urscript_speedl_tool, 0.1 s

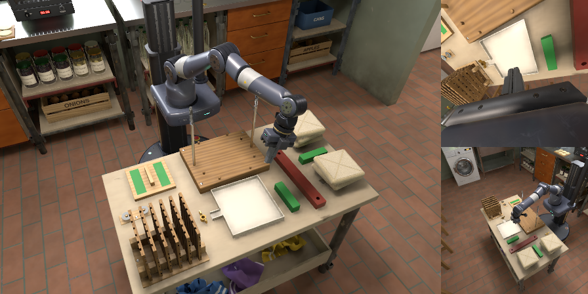R 185 856 812, -26 95 -16, 91 30 28, 0. Base. Camera 1055, 1 70 71, 100 -1 0

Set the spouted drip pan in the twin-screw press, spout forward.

speedl(in_tool([-0.023, 0.060, 0.117, -0.38, 0.18, -0.12]), a=5)
rq_move(204)
set_base([0.000, 0.000, 0.00])
